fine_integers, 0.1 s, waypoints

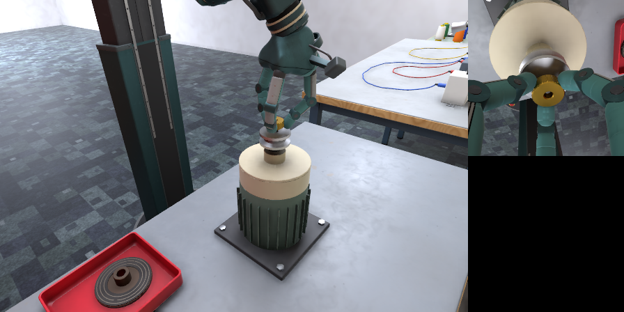R 552 -237 998, -12 -9 -99, -76 -63 15, 25, tips 0 -19 152, 19 11 153, -19 11 152. Base. Camera 774 -670 1224, -51 68 -53, 82 57 -5
55194,-23712,99757,27190,-12768,-1108,2545,0,-1907,15202,1915,1106,15255,-1897,1095,15223,0,0,0

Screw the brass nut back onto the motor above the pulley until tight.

54976,-23840,99775,23177,-19394,-1482,1051,0,-620,14646,311,3,14427,-363,205,14410,-20,0,-1
